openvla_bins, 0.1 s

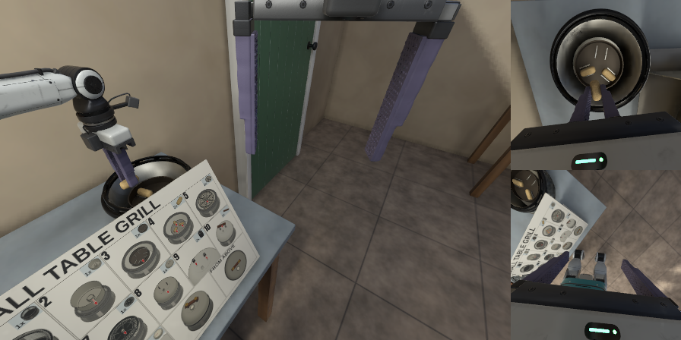R 65 -30 247, 0 77 64, 99 6 -8, 128. L -351 26 596, 0 78 63, 87 31 -38, 23. Base. Camera 552, 0 -77 -63

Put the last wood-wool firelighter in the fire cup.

128 128 128 128 128 128 255 141 128 143 128 140 138 34 128 128 128
